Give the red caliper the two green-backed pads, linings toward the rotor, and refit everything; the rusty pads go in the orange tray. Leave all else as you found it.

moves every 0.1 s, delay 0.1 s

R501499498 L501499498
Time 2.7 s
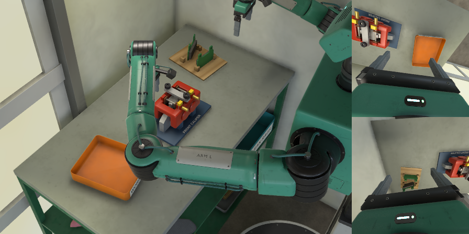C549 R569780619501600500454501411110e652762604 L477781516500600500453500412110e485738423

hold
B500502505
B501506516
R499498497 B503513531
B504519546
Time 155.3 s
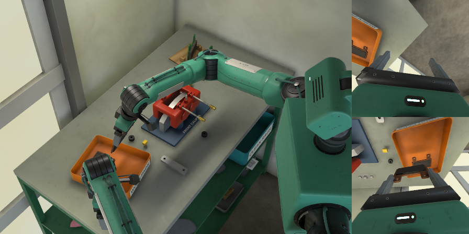C549 R455814503474596513458501409095e534780559 L450807424500600500495500400110e497764344

R486520478501498503500
R492512487501499502500
R497505495
R501501498
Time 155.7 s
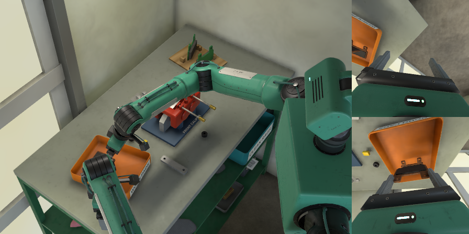C549 R448824493470594513460501408095e528785551 L450807424500600500495500400110e497764344

hold
hold
hold
hold
hold
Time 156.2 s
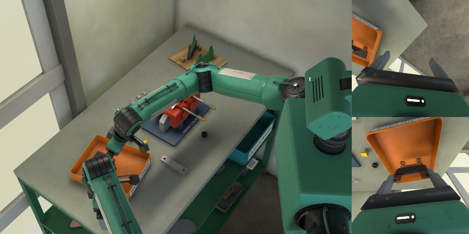C549 R448824493470594513460500408095e528785551 L450807424500600500495500400110e497764344

R502501499501500501506
R502507499
R503515499
R504521499e503507499
R505524499500499500500e504508499
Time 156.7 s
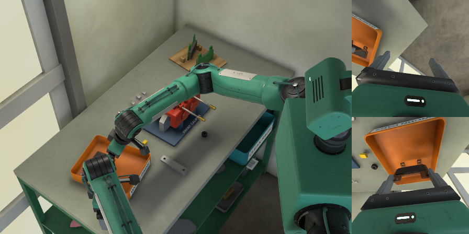C549 R448830493470594514460501408096e530787551 L450807424500600500495500400110e497764344

R504521499e504509499
R503515499e502507498
R502508499
R504503497499500499500
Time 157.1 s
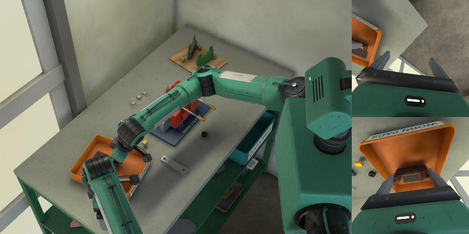C549 R449838493470594514461501408096e531790551 L451808424500600500495500400110e497764344

R509502496498500497500
R513505494497500494500
R516509494496500491500
R516512493496500490500
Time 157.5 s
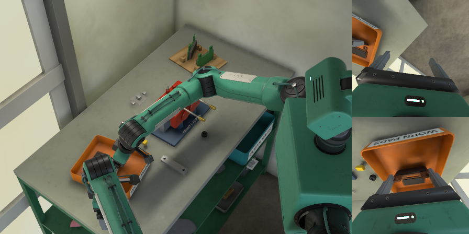C549 R452840491473596511461500408096e532791551 L451807424500600500495500400110e497764344

R515514494497500490506
R513516494496500490500
R512517496496500490500
R509516497497501491500
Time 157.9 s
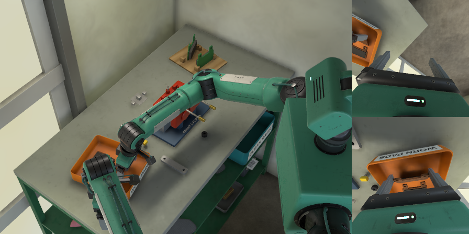C549 R458845489487599506461500408096e532794550 L451807424500600500495500400110e497764344

R507514497497501492500
R505511498497500494500
R504508499499500496500
R502504499499500497500
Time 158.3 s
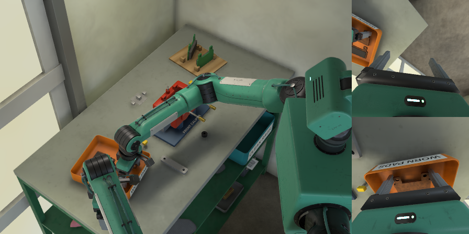C549 R461852487499600501461500408096e532797547 L450807424500600500495500400110e497764344

hold
hold
hold
R501499500500500500514
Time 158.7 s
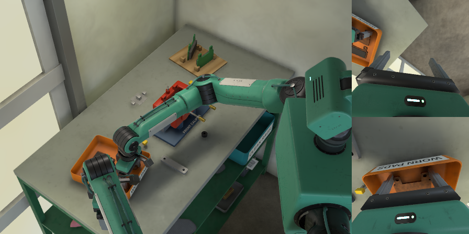C549 R461853487501600500461500408096e532797547 L451807424500600500495500400110e497764344

hold
hold
R501499499
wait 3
R501492500
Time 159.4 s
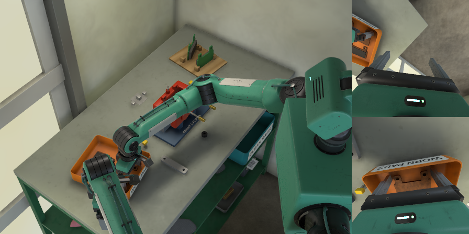C549 R461853487501600500461500408110e532797547 L451807424500600500495500400110e497764344

R501482499
R501469499e493486503
R501458500
R501452500
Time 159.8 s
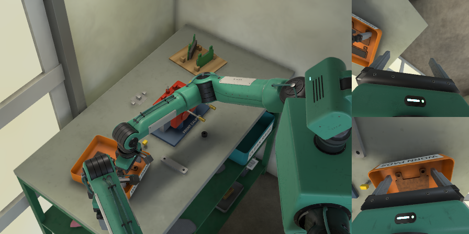C549 R462846487501600500461500408110e531794548 L450807424500600500495500400110e497764344

R501452499
R501452499
R501452499e490478500
R501454499e489470502
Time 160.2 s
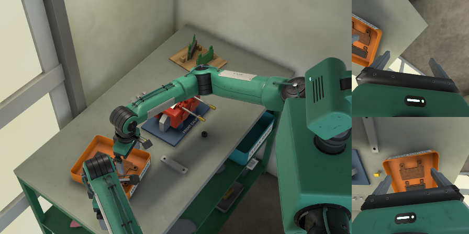C549 R462823487501600500461500408110e527783550 L451807424500600500495500400110e497764344

R501458499e490464504
R501469500e493468504
R501480500e496480502
R502490499e497495498
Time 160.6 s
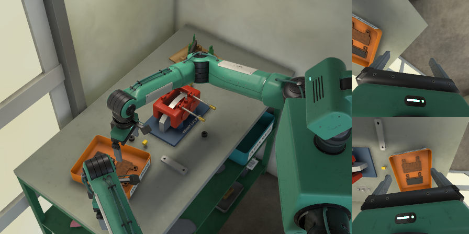C549 R461807487501600500461501408110e524771552 L451807424500600500495500400110e497764344

Re498499498
hold
hold
B499499501
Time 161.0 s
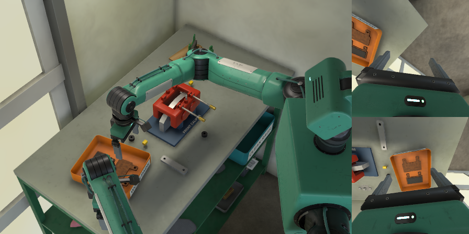C549 R462806487501600500461500408110e524770552 L450807424500600500495500400110e497764344

B495493504
B487481509
B479468514
B474459518
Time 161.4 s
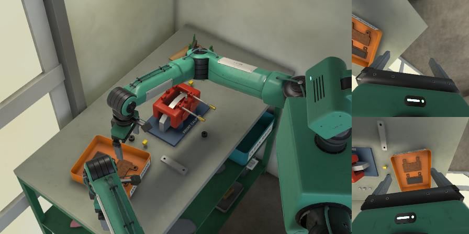C549 R464806488502600500463501407110e527770557 L454808424500600500497500400110e505764348

B472455520
R500500501 B473458519
B478466516
B485477510
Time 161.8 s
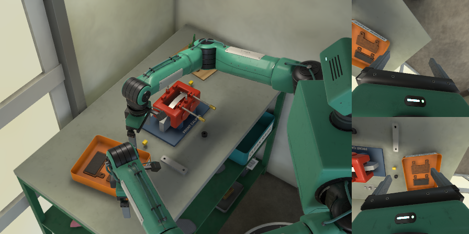C549 R474806500501600500468500405110e531770569 L468807436500600499503499400110e521764360

B494490504
hold
hold
hold
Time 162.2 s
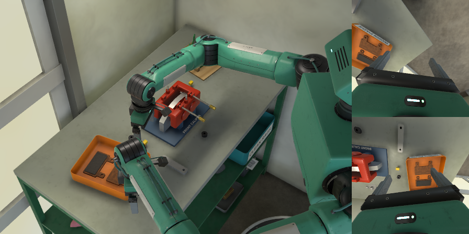C549 R475806501501600500469501405110e532770571 L470808437500600500504500400110e523765361

hold
hold
hold
hold
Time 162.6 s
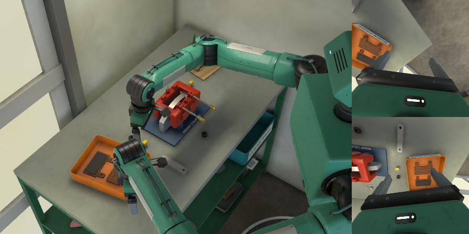C549 R476806501501600500469500405110e532770571 L470807437500600500504500400110e523764361

hold
hold
R504498506
R508498515
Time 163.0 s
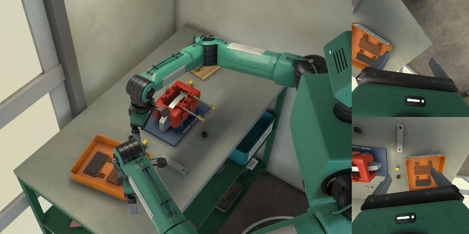C549 R475806501501600500469500405110e533770572 L470807437500600500504500400110e523764361

R512497528
R516497539
R519497545
R520497547
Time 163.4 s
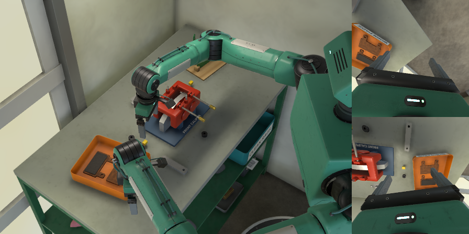C549 R480805513501600500469500405110e539770581 L470807437500600500504500400110e523764361

R519496547
R519496547
R520496547500502500500e535491528
R520497547500503500500e536489526
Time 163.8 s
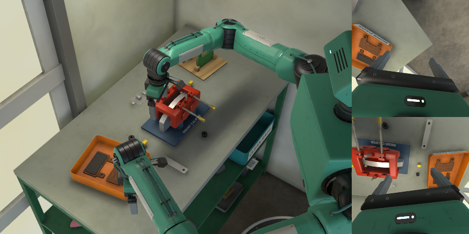C549 R489804536501600500469500405110e558767598 L470807437500600500504500400110e523764361

R520498548501505499500e537490524
R520498547501507499500
R520498546500509499500
R520498547500510499500
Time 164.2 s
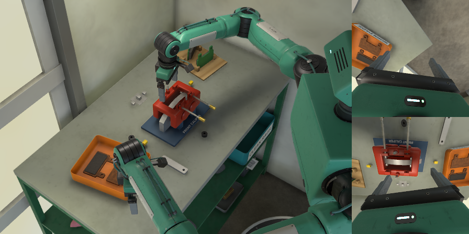C549 R498804557502600500461501408110e576762608 L470807437500600500504500400110e523764361

R520499547500511499500
R520499547501511499500
R520499547501511499500
R520499547500510499500
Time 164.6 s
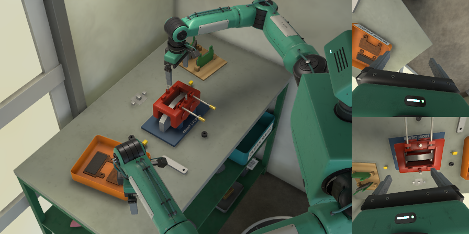C549 R506804578503600500446502416110e592757614 L470807437500600500504500400110e523764361

R519499547500510500500
R519501547501509500500
R520505545501507499500
R519509544501506499500
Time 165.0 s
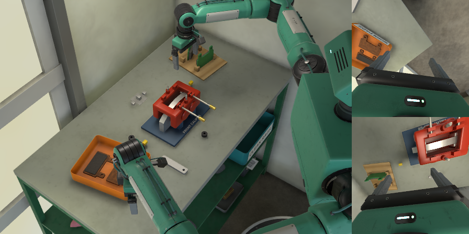C549 R513804597504600499436502423110e602752616 L470807437500600500504500400110e523764361

R518513543
R518516541500501500500
R518518540
R517519541
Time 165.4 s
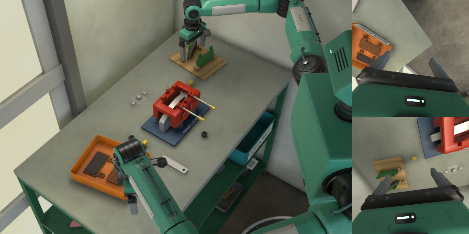C549 R522811618505600499432502427110e613747616 L470807437500600500504500400110e523764361

R517519541e507501501
R517519540e504502500
R517518539
R516517536
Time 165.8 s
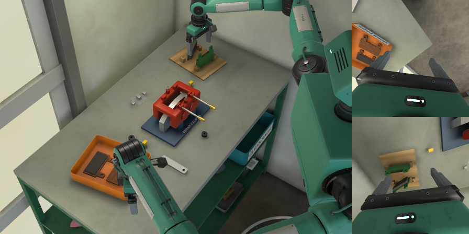C549 R528819634504600498432502427110e615746616 L470807437500600500504500400110e523765361

R512512526
R508507515
R504502507
hold
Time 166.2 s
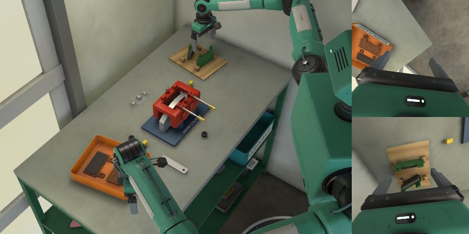C549 R533825647505600499432502427110e616746616 L470807437500600500504500400110e523764361

R501499499501501500500
hold
hold
R501498499
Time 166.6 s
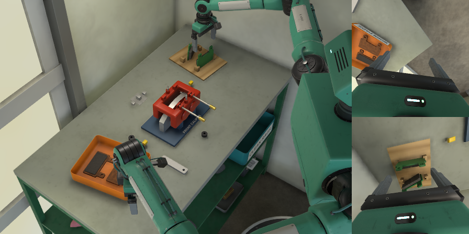C549 R533825647505600499431503428110e616746616 L470807437500600500504500400110e523764361

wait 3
R502504498500499500500
R502510497
R502515497
R502518498500500501500
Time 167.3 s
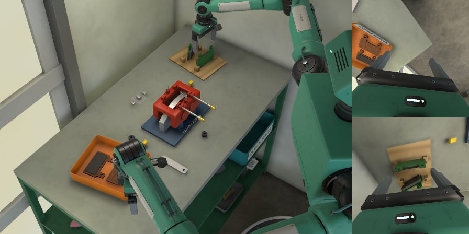C549 R534829646505600499432503427110e615747616 L470807437500600500504500400110e523764361

R502516498
R502511498
R501505499
hold
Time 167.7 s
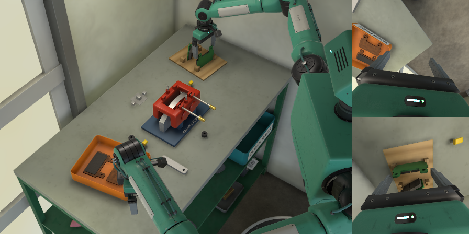C549 R534835646504600499432502427110e614747616 L470807437500600500504500400110e523764361

R501499499
R501499499500499500460
R501498499500499500460
R501498499500500500460
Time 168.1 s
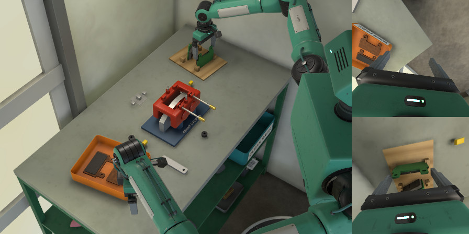C549 R534836646504600499432502426096e614747616 L470807437500600500504500400110e523764361

R501498499500500500490
R501498499500500500490
R501498499500500500490
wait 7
R502497499
hold
hold
hold
R501493499
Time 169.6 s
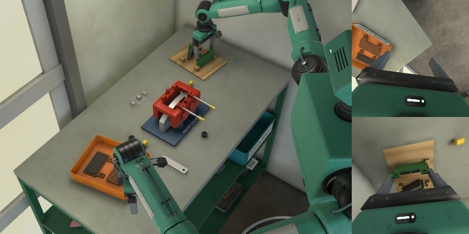C549 R534836646504600499432502426095e614747616 L470807437500600500504500400110e523764361

R501488499
R501481499
R500474499
R499466496
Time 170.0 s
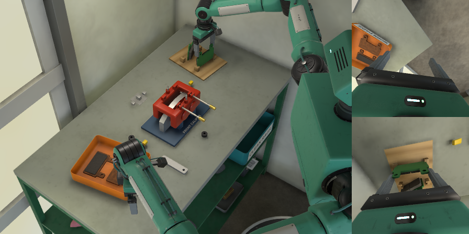C549 R534832646504600499432502426095e615746616 L470807437500600500504500400110e523764361

R498461491
R495459482
R493459473
R491460467
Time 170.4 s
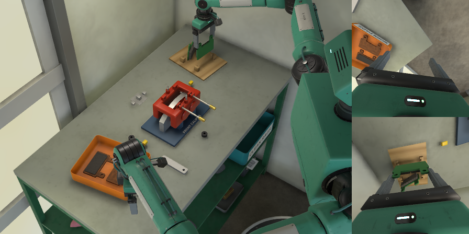C549 R532814641505600499432503426095e619744616 L470807437500600500504500400110e523764361

R491460465
R491462464
R490465462
R489472459500499501500
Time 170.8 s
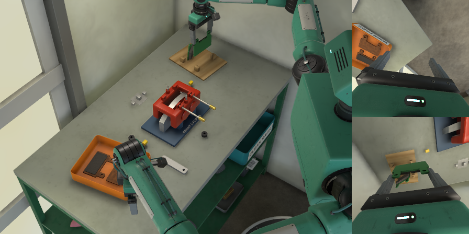C549 R528798626505600500432503426095e617744616 L470807437500600500504500400110e523764361

R488479457500498501500
R487486454499497501500
R486493451499497501500
R486497449500496501500
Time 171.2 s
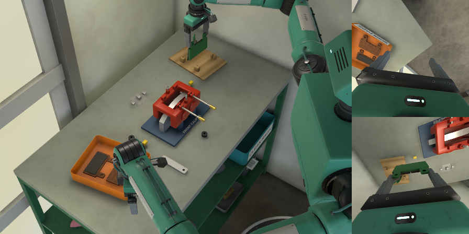C549 R523791610503600500434502425095e613746616 L470807437500600500504500400110e523764361

R486498449500496501500
R486498449500496501500
R486498449500496501500
R486500450500496501500
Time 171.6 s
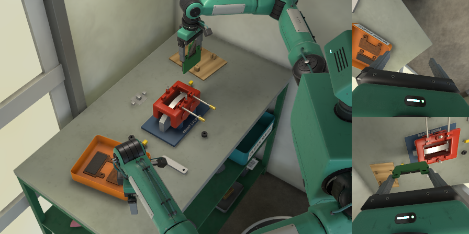C549 R516791588502600500439502421095e602752616 L470807437500600500504500400110e523764361

R487504452500497501500e465512493
R489513457500498501500
R490519463
R494519473
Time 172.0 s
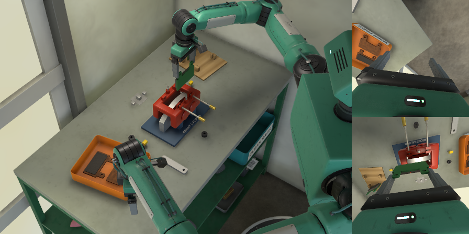C549 R510794568501600501442501418095e588757613 L470808437500600500504500400110e523765361

R497512483
R500505492
R501500497
hold
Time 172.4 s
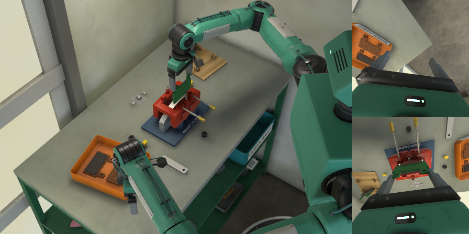C549 R507801560501600500442501418095e583761611 L470807437500600500504500400110e523764361

hold
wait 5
R501501499
R501505499
R501508499501499499500
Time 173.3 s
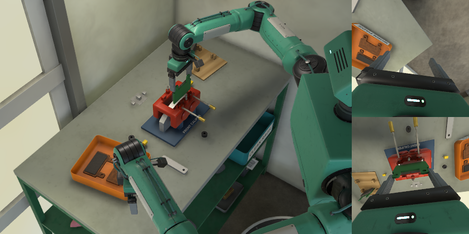C549 R507802560501600500443501418095e583761611 L470807437500600500504500400110e523765361

R501509499
R501508499
R501507499
R501506499
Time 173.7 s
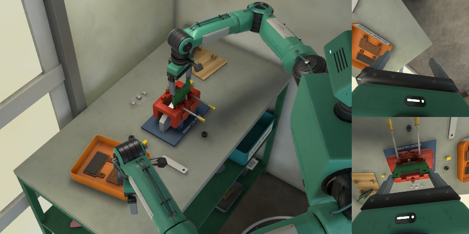C549 R507807560502600501443502418095e583762611 L470807437500600500504500400110e523765361

R501504499
R502501499
hold
hold
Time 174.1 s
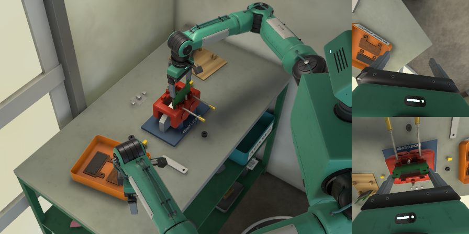C549 R507809560502600501443502418095e583762611 L470807437500600500504500400110e523765361

hold
R501500499
R501503499
R502506499
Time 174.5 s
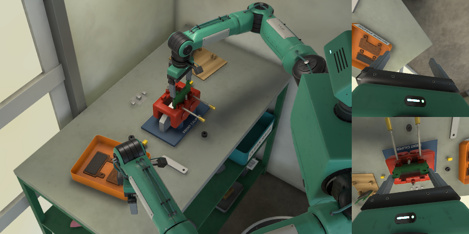C549 R507809560502600501443502418095e583763611 L470807437500600500504500400110e523765361

R502507499
R501507498
R501505498
R501502499
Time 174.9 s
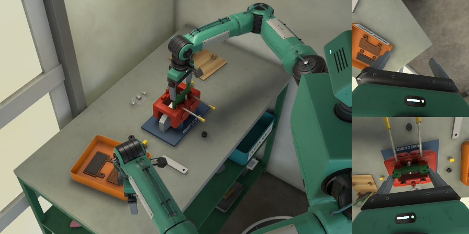C549 R507813560502600501443502418095e583763611 L470807437500600500504500400110e523765361

hold
hold
hold
R501501499
R500505500
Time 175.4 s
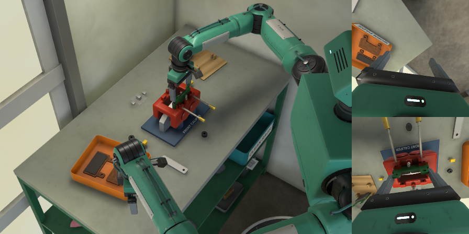C549 R507814560502600501443502418095e583763611 L470807437500600500504500400110e523765361

R500509500
R501512499
R501513499
R501512499
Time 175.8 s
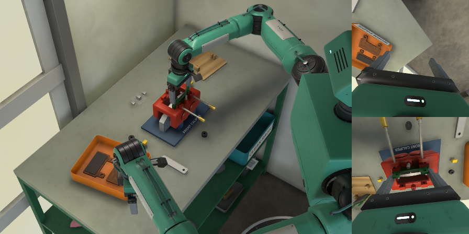C549 R507819560502600501443502418095e583765611 L470807437500600500504500400110e523765361

R501508499
R501504499
R501501499
hold
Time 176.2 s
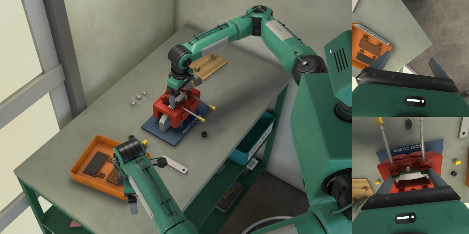C549 R507823560502600501443502418095e583766611 L470807437500600500504500400110e523765361

hold
R501500500500500501515
hold
R501500499500500500500
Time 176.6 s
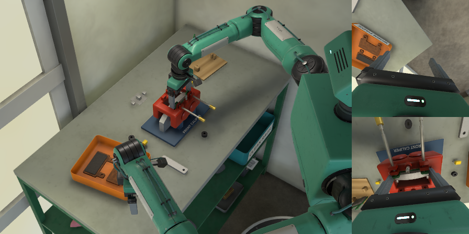C549 R507824560502600501443502418110e583766611 L470807437500600500504500400110e523765361

hold
hold
hold
R501491499
R501482499
